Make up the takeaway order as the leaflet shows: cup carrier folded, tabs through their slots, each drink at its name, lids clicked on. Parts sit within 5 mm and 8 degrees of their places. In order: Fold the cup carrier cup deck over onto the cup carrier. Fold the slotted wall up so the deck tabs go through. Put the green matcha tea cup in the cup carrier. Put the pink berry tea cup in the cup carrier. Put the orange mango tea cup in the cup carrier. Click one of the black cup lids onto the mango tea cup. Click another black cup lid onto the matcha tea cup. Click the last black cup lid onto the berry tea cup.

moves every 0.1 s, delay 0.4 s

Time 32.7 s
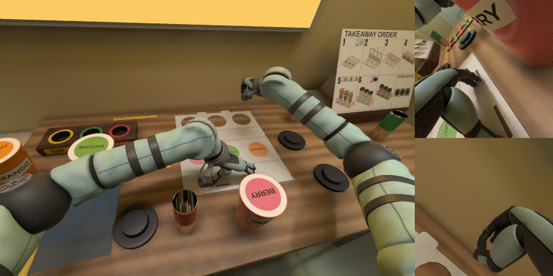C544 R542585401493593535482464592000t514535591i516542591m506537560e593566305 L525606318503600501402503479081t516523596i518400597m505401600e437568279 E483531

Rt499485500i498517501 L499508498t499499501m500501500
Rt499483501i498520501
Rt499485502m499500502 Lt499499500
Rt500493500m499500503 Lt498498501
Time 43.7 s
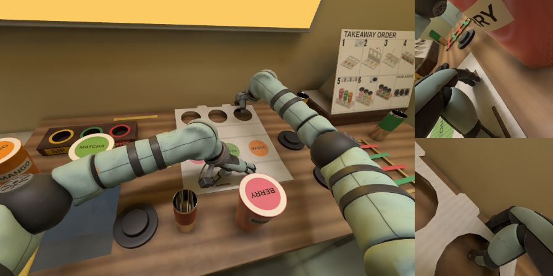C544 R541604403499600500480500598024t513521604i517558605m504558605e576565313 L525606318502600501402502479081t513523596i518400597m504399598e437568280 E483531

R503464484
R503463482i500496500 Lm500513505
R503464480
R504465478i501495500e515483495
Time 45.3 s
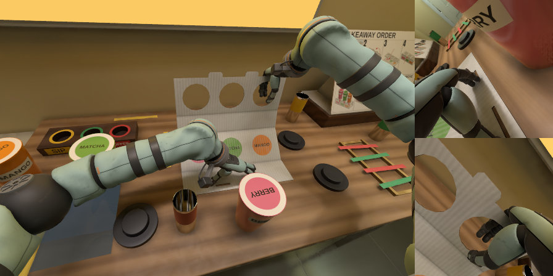C543 R549565365500600500480499598023t513521604i518556606m504558605e607546298 L525606318503600501402503479081t512523596i518400597m503399598e437569280 E483531

R502527485i500502500
R504528481499500499500
R504526481
R504521481i500501501 Lm502512504
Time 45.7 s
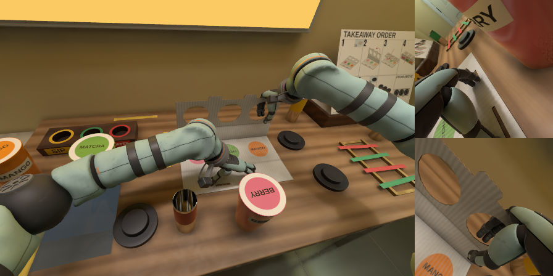C543 R550580360499600500480500598023t513521604i518556605m504558605e613550293 L525606318503600501402503479081t512523596i518400597m503399598e437569280 E483531

R503518481 Lt500496502
R503517483 Lm501510504
R503517487i500499500 Lm501509504
R502516490
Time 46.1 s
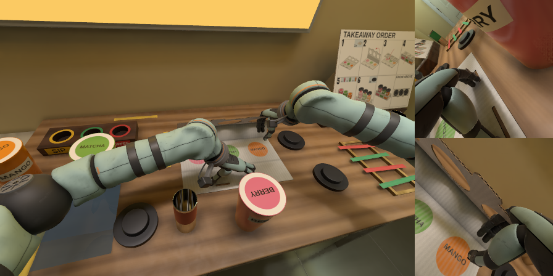C543 R552590352500600500480500598024t513521604i518558605m504558605e618551287 L525606318503600501402503479081t512523596i518400597m504401598e437569280 E483531

R501515492 Lm500508504
R501514494
R501512495 Lm500507504
R501509496
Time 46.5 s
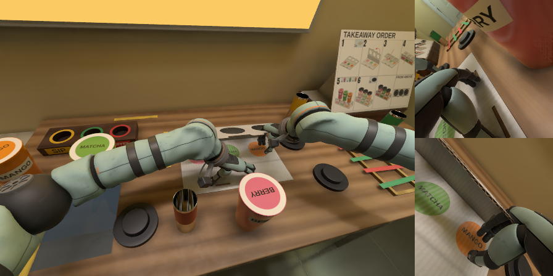C543 R553598345500600500480500598025t513521604i518558606m504558605e621550283 L525606318503600501402503479081t513522597i518400597m504401599e437569280 E483531

R500505498 Lt500497501m500506503
hold
Lm500505503
Lt500498501
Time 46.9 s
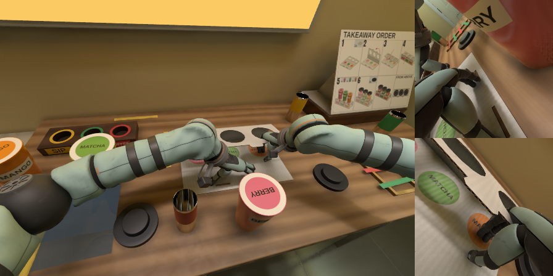C543 R554604343500600500480500598024t513521604i518558606m504558605e622551281 L525606318503600501402503479081t513522597i518400597m504401599e437569280 E483531

L499500500t500501500i500498499m500502501
Rt500499501 L500482500
L500464500t500502500i500498499m500501500
L499455499t500502499m500496498
L499455500m500495497
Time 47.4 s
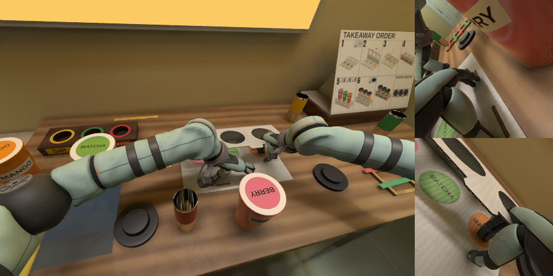C543 R554604343500600500480499598025t513521604i518559605m504558605e622551281 L525606318503600501402503479081t513521597i518400597m504400599e437569281 E483531

L498456504
Rt499499500 L493465514t500501499
L485481528m500499499
L480494538
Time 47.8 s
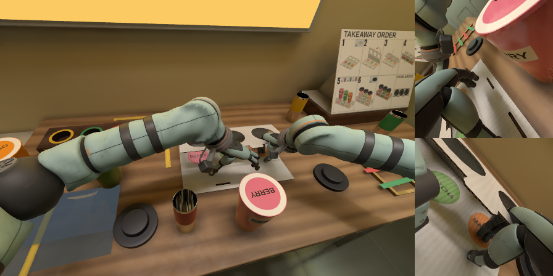C543 R554604342500600500480500598024t513521605i518558605m504558605e622551280 L525591318501600500402501479081t513523596i518397596m504400599e437560282 E483531

L479500542
L482507537
L487520526
L492530515
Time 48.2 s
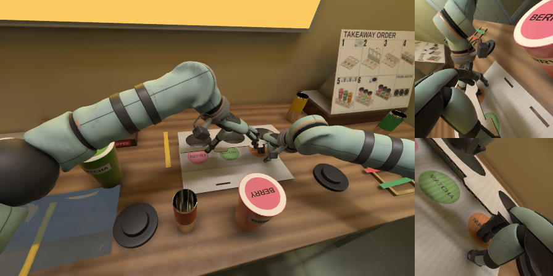C543 R554604342500600500480500598024t513521604i518558605m504558605e622551280 L520579327501600500402501479081t513525595i518397596m504397597e439552283 E483531

L496535506
Ri500500499 L498535501
L499532499
Rt498499500 L500526499
